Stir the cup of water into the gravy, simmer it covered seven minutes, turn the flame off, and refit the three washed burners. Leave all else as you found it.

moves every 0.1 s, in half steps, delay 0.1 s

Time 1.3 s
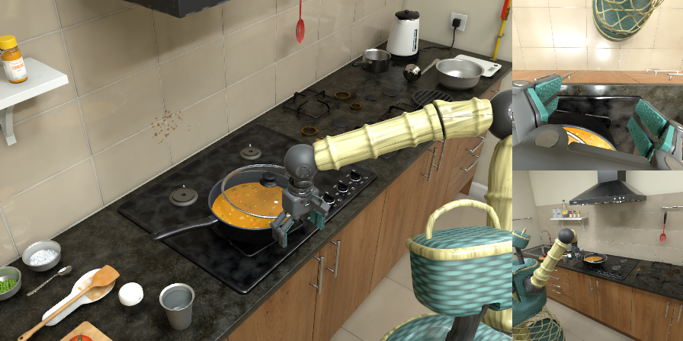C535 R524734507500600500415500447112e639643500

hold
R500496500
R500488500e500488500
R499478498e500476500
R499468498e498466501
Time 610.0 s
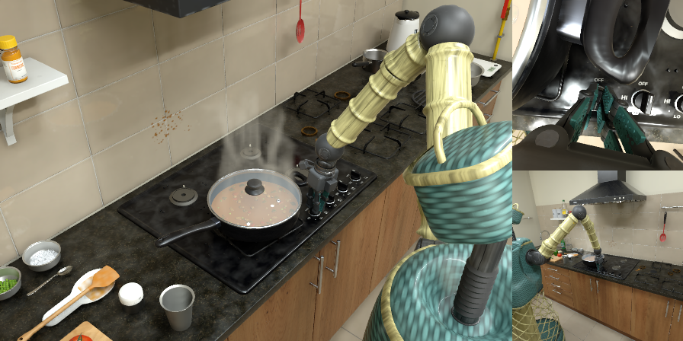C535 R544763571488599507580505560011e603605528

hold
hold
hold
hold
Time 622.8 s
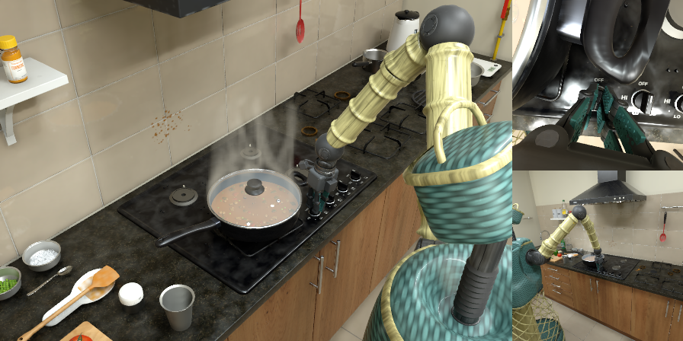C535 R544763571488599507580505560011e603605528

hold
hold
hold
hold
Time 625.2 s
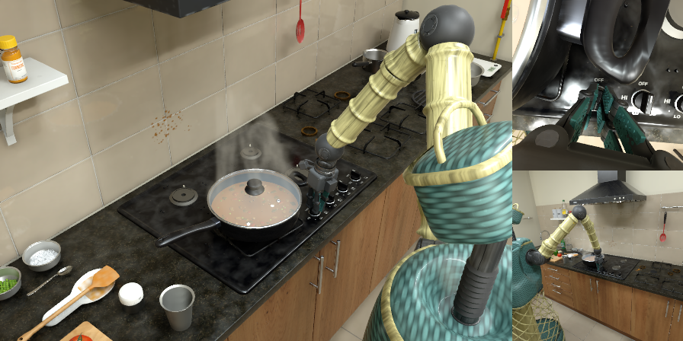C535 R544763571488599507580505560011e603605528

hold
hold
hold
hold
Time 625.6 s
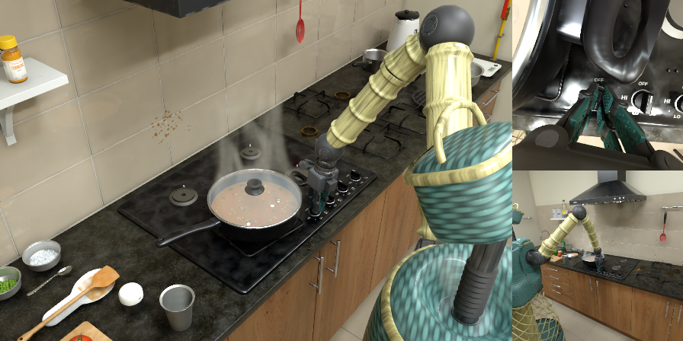C535 R544763571488599507580505560011e603605528

hold
hold
hold
hold
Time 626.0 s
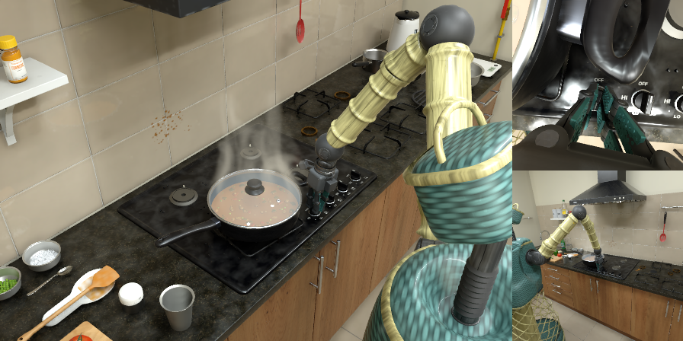C535 R544763571488599507580505560011e603605528

hold
hold
hold
hold
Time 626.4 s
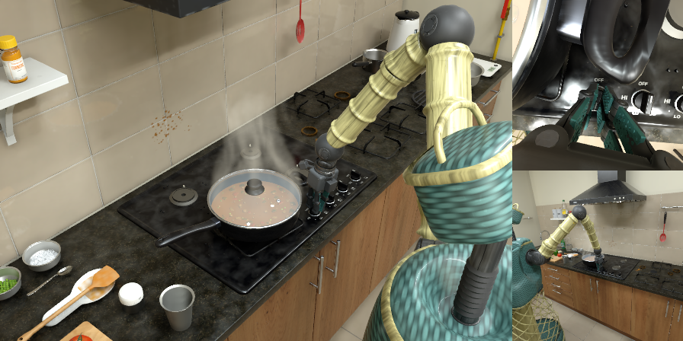C535 R544763571488599507580505560011e603605528

hold
hold
hold
hold
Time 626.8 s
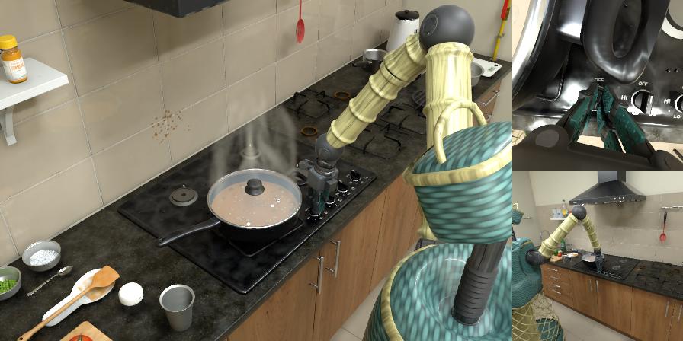C535 R544763571488599507580505560011e603605528

hold
hold
hold
hold
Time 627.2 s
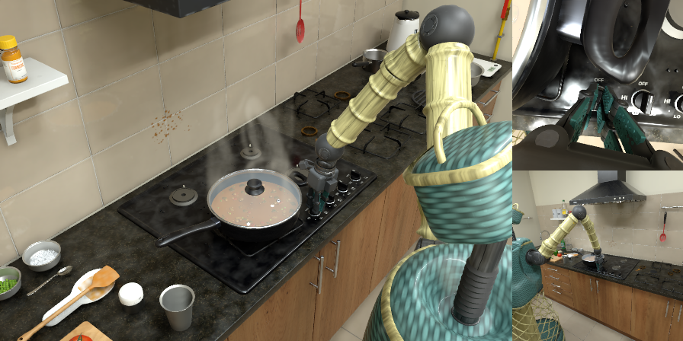C535 R544763571488599507580505560011e603605528

hold
hold
hold
hold
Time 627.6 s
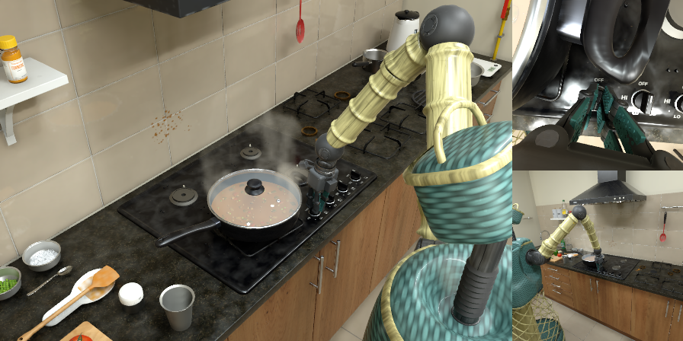C535 R544763571488599507580505560011e603605528

hold
hold
hold
hold
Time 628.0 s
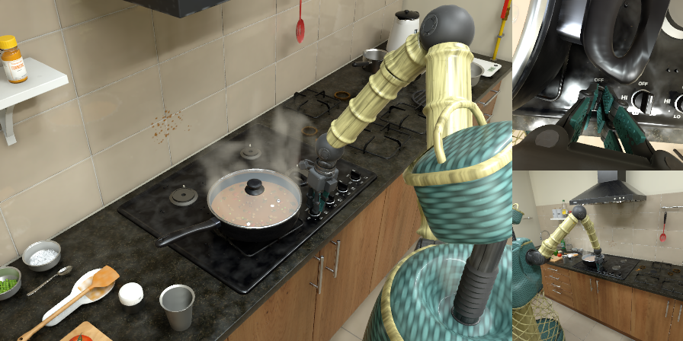C535 R544763571488599507580505560011e603605528

hold
hold
hold
hold
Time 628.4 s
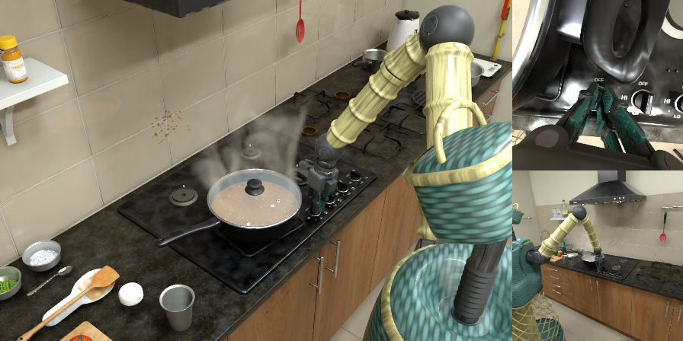C535 R544763571488599507580505560011e603605528

hold
hold
hold
hold
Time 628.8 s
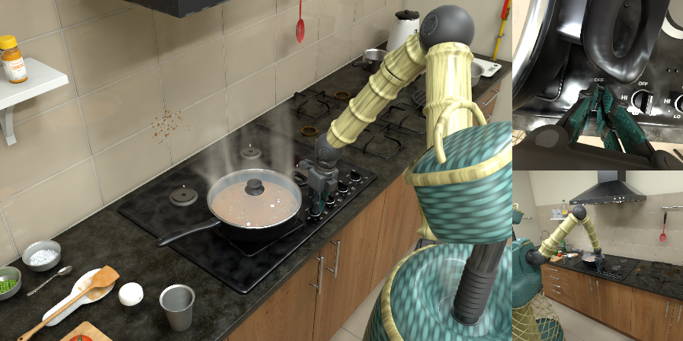C535 R544763571488599507580505560011e603605528

hold
hold
hold
hold
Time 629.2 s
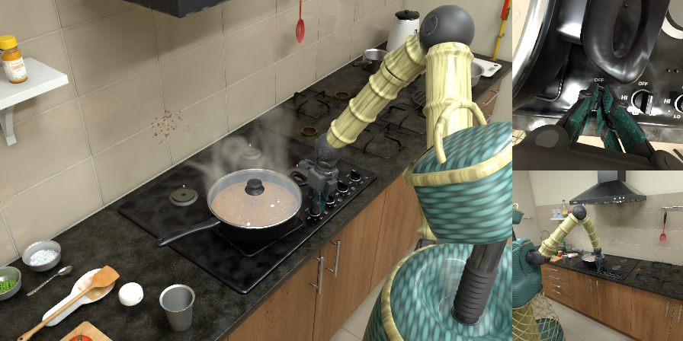C535 R544763571488599507580505560011e603605528

hold
hold
hold
hold
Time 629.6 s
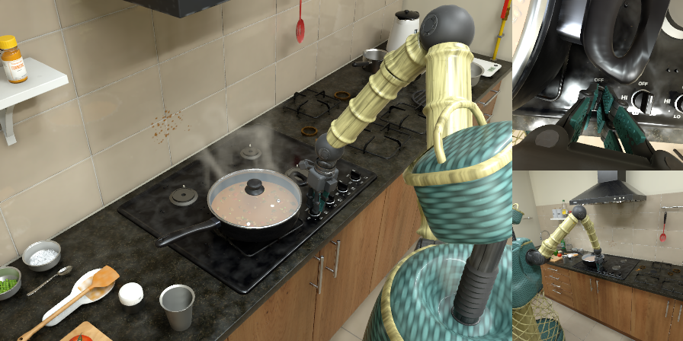C535 R544763571488599507580505560011e603605528

hold
hold
hold
hold
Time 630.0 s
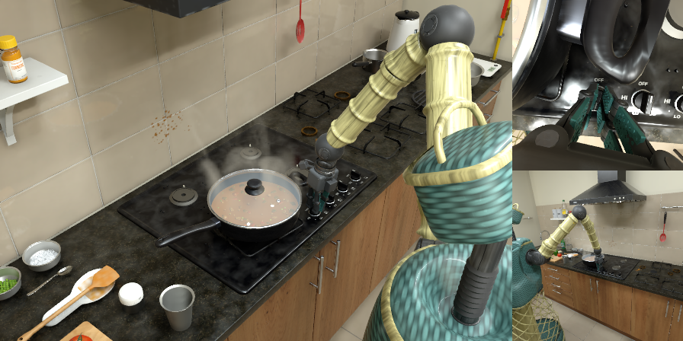C535 R544763571488599507580505560011e603605528

hold
hold
hold
hold
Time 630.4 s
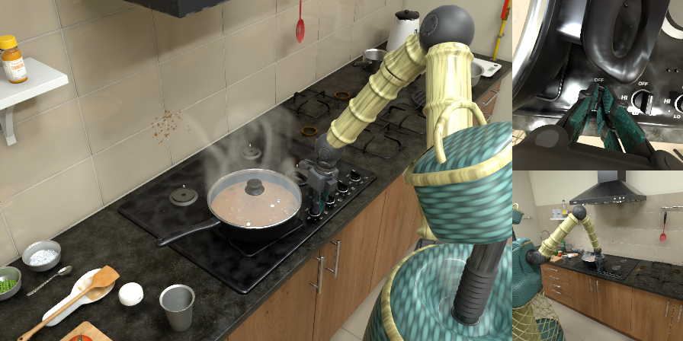C535 R544763571488599507580505560011e603605528

hold
hold
hold
hold
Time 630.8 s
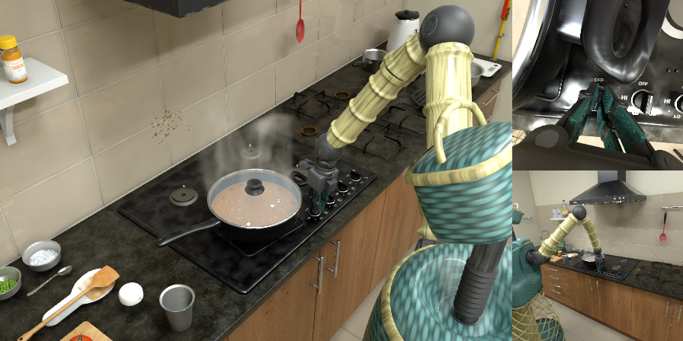C535 R544763571488599507580505560011e603605528

hold
hold
hold
hold
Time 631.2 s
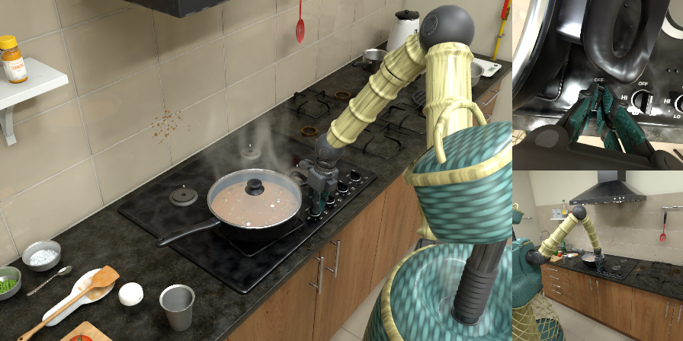C535 R544763571488599507580505560011e603605528

hold
hold
hold
hold
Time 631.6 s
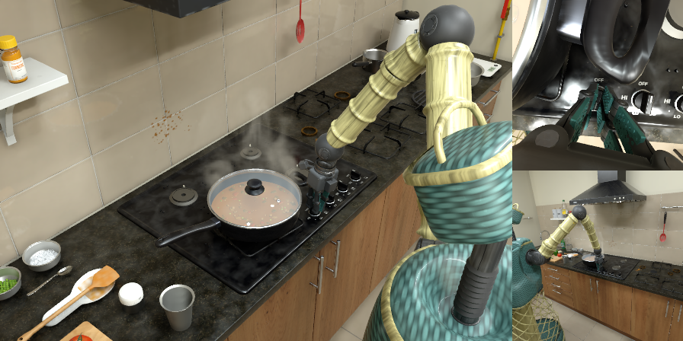C535 R544763571488599507580505560011e603605528

hold
hold
hold
hold
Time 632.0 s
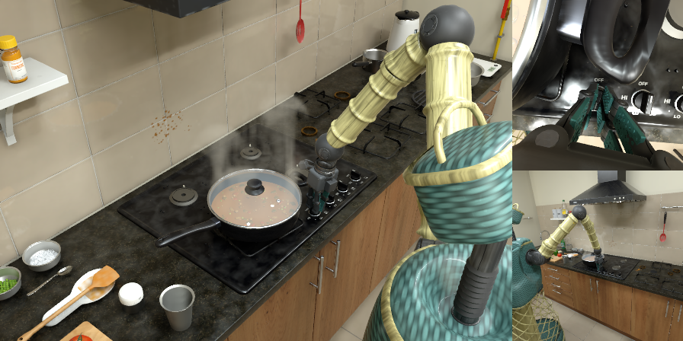C535 R544763571488599507580505560011e603605528

hold
hold
hold
hold
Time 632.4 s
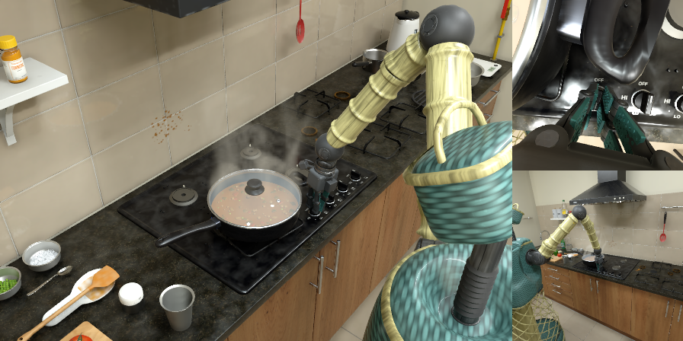C535 R544763571488599507580505560011e603605528

hold
hold
hold
hold
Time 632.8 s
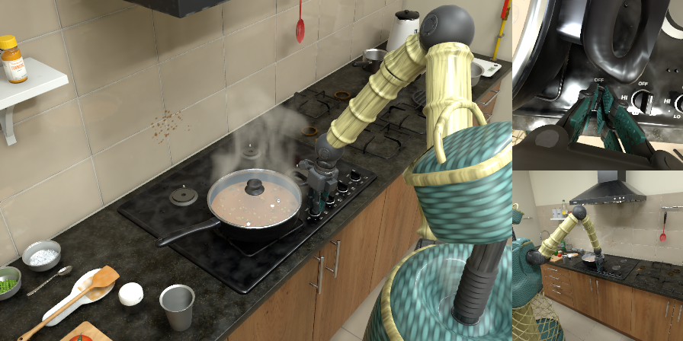C535 R544763571488599507580505560011e603605528

hold
hold
hold
hold
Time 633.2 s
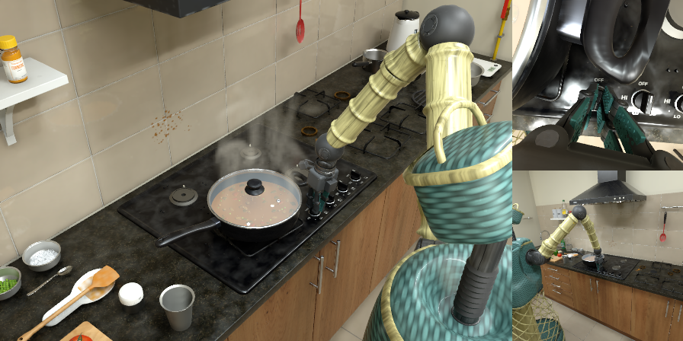C535 R544763571488599507580505560011e603605528

hold
hold
hold
hold
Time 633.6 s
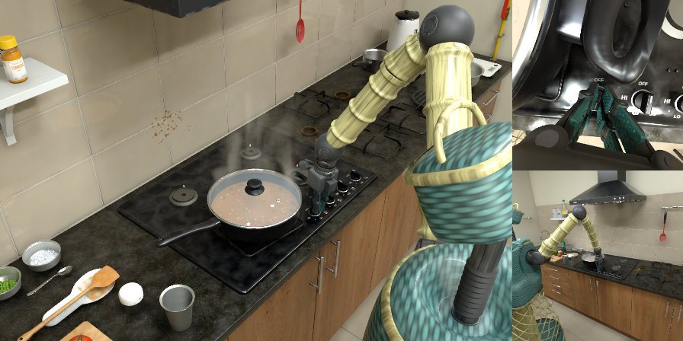C535 R544763571488599507580505560011e603605528

hold
hold
hold
hold
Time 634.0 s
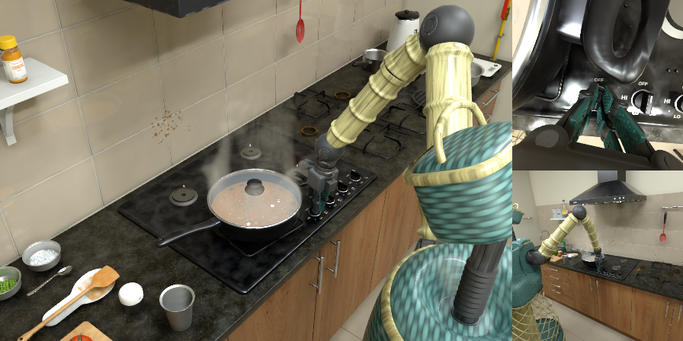C535 R544763571488599507580505560011e603605528

hold
hold
hold
hold
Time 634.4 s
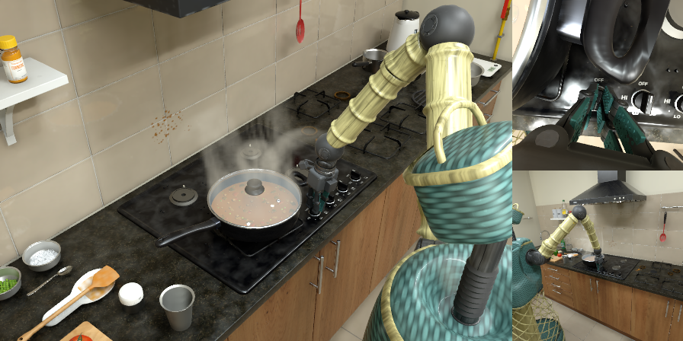C535 R544763571488599507580505560011e603605528

hold
hold
hold
hold
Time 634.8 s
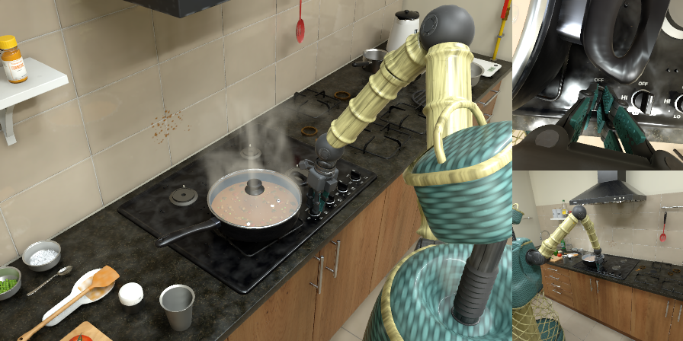C535 R544763571488599507580505560011e603605528

hold
hold
hold
hold
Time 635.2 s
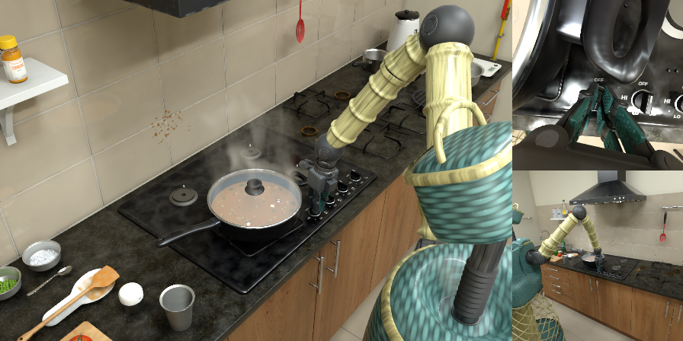C535 R544763571488599507580505560011e603605528

hold
hold
hold
hold
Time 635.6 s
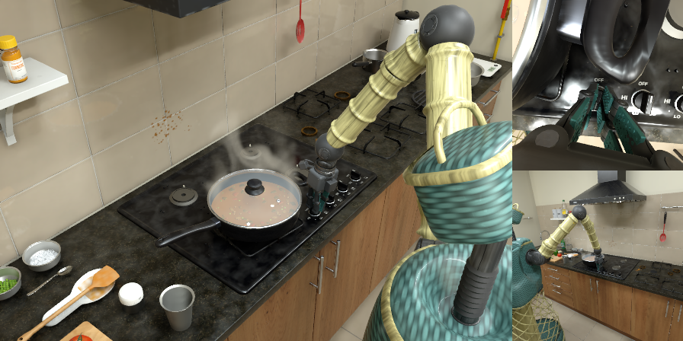C535 R544763571488599507580505560011e603605528

hold
hold
hold
hold
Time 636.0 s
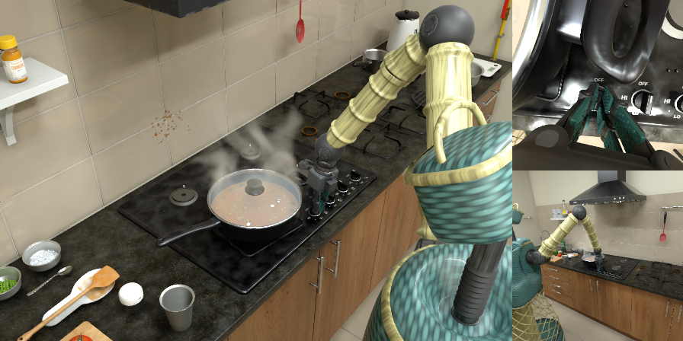C535 R544763571488599507580505560011e603605528

hold
hold
hold
hold
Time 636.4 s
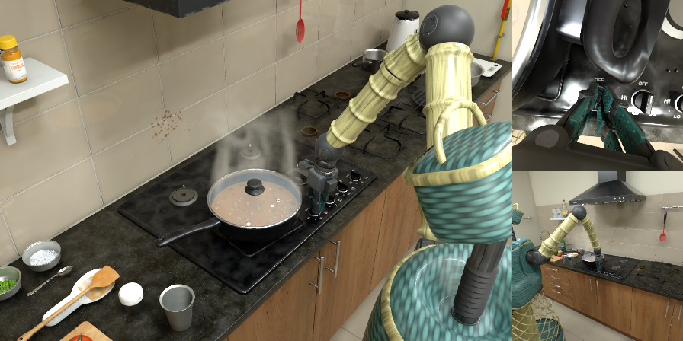C535 R544763571488599507580505560011e603605528

hold
hold
hold
hold
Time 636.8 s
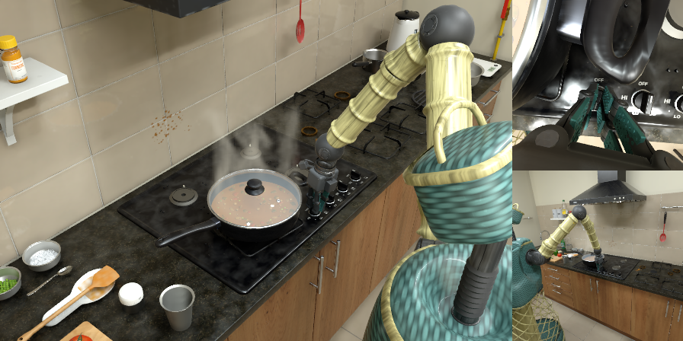C535 R544763571488599507580505560011e603605528

hold
hold
hold
hold
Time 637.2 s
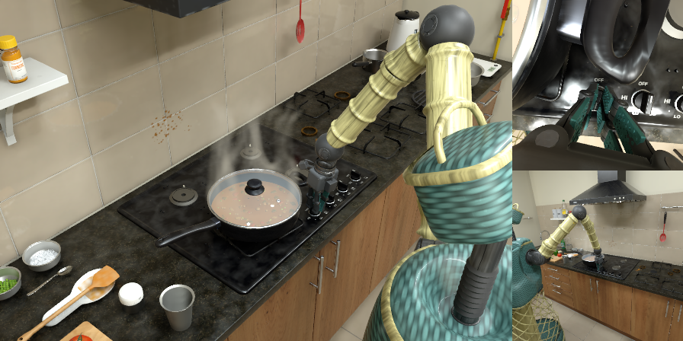C535 R544763571488599507580505560011e603605528

hold
hold
hold
hold
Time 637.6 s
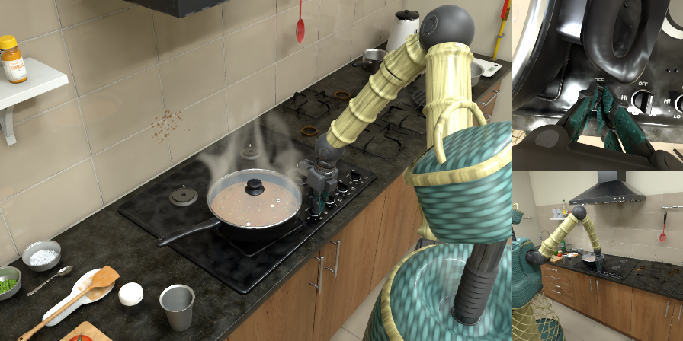C535 R544763571488599507580505560011e603605528

hold
hold
hold
hold
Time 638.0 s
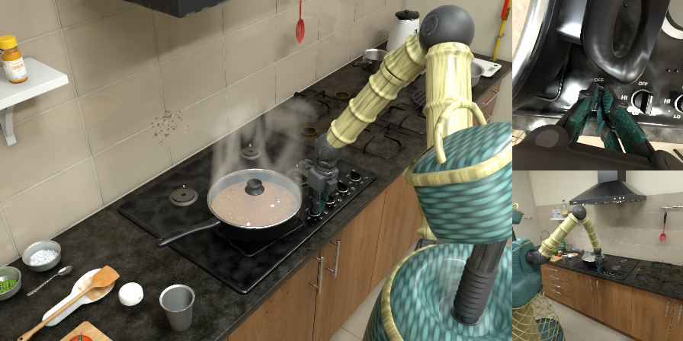C535 R544763571488599507580505560011e603605528

hold
hold
hold
hold
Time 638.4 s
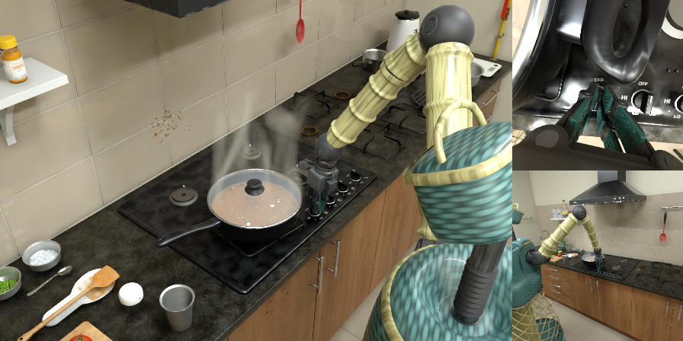C535 R544763571488599507580505560011e603605528

hold
hold
hold
hold
